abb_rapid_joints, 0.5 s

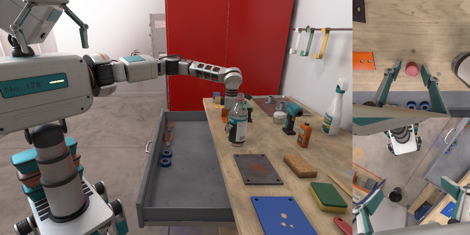R joints 143 2 -86 74 -90 134 -147, 340 45 606, 0 0 -100, 0 100 0, 144. L joints 100 76 -107 66 -115 100 -9, 489 732 172, 0 0 -100, 54 -84 0, 56. Torso joints 297. Camera 1025 -132 650, -68 62 -39, 68 73 -3
T_ROB_R: MoveAbsJ [142.7,1.5,-85.9,74.4,-89.7,134.2,-147.4], vmax, fine, tool0;
T_ROB_R: g_MoveTo 143.9;
T_ROB_L: MoveAbsJ [99.6,76.4,-107.4,65.6,-115.0,99.6,-9.4], vmax, fine, tool0;
T_ROB_L: g_MoveTo 55.6;
Set_torso [297.3];

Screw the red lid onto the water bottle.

T_ROB_R: MoveAbsJ [142.7,1.5,-85.9,74.3,-89.7,134.3,-147.5], vmax, fine, tool0;
T_ROB_L: MoveAbsJ [99.9,76.1,-107.4,64.9,-115.2,100.6,-10.2], vmax, fine, tool0;
T_ROB_L: g_MoveTo 15.5;
